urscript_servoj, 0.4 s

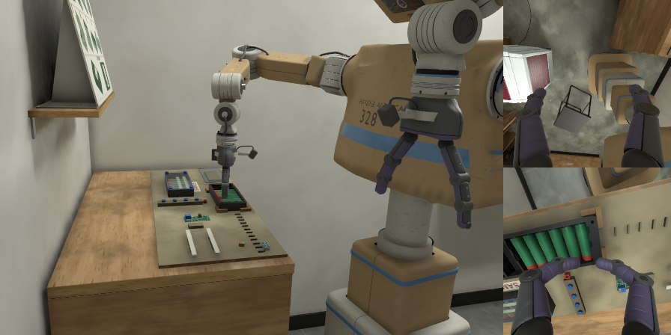R joints 105 58 -119 118 -71 -2 81, 323 -370 48, 1 0 -100, 41 91 0, 21, tips 0 -18 131, 0 20 133. L joints 140 40 -112 135 -71 33 -86, 279 253 233, 0 0 -100, 0 -100 0, 126, tips 0 75 146, 0 -74 147. Torso joints 500. Base. Camera 740 640 413, -43 -87 -25, -90 43 4
servoj([1.8285, 1.0165, -2.0812, 2.0530, -1.2348, -0.0366, 1.4218]) # right
rq_move(212) # right
set_thumb([0.000, -0.018, 0.131]) # right
set_index([0.000, 0.020, 0.133]) # right
servoj([2.4370, 0.6950, -1.9516, 2.3599, -1.2474, 0.5764, -1.5054]) # left
rq_move(0) # left
set_thumb([0.000, 0.075, 0.146]) # left
set_index([0.000, -0.074, 0.147]) # left
set_torso([0.500])
set_base([0.000, 0.000, 0.0000])

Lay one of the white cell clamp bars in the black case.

servoj([1.7418, 0.6986, -1.9659, 1.8111, -1.2540, 0.0377, 2.0013]) # right
rq_move(219) # right
set_thumb([0.000, -0.018, 0.130]) # right
set_index([0.000, 0.017, 0.130]) # right
servoj([2.4378, 0.6968, -1.9509, 2.3630, -1.2467, 0.5765, -1.5037]) # left
set_base([0.000, 0.000, -0.0002])
